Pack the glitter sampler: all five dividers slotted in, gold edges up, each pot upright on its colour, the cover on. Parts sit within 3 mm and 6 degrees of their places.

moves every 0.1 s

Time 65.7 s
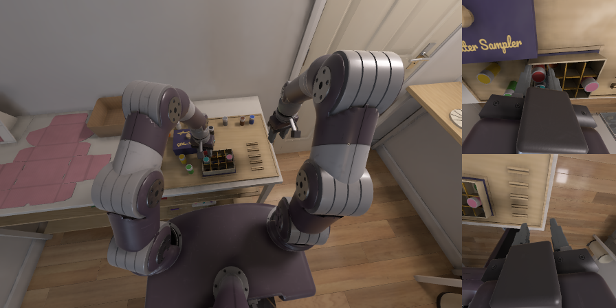C559 R548646358500600500591500541044e544541306 L470675356500600500599500486045e461561317

hold
hold
L500498499
L500490499
L498481501501500500500
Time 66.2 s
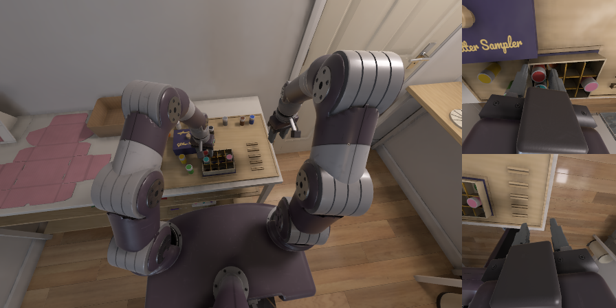C559 R548646357500600500591500541044e544541306 L470674356500600500599500486044e461560316

L493477513503500499500
L486479527504500499500
L481484539505500499500
L478488545506500500500
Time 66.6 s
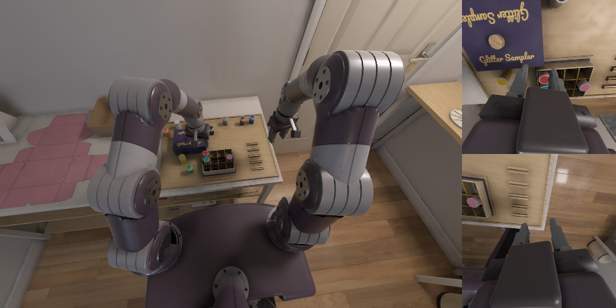C559 R548646358500600500591500541044e544541306 L465665367501600505599499486044e457558316

L477492547506500500500
L476494548506500499500
L476496548506500499500
L476497548507500500500
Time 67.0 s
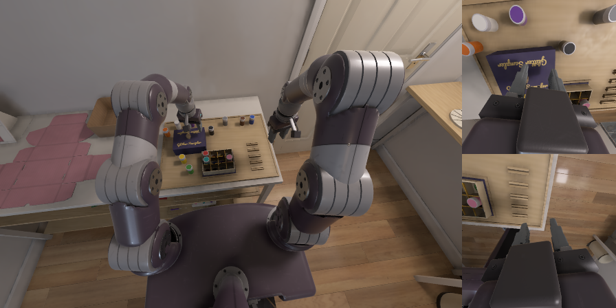C559 R548646357500600500591500541044e544541306 L455663388503599513599499486044e452565323

L477500548507500500500
L479504546507500500500
L483509536506500499500
L489512524505500499500
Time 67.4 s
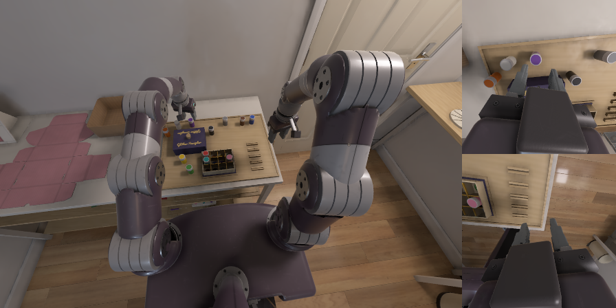C559 R548646357500600500591500541044e545541306 L447665406504598520599499485044e447579331

L494512512
L499511503
L501507499
hold
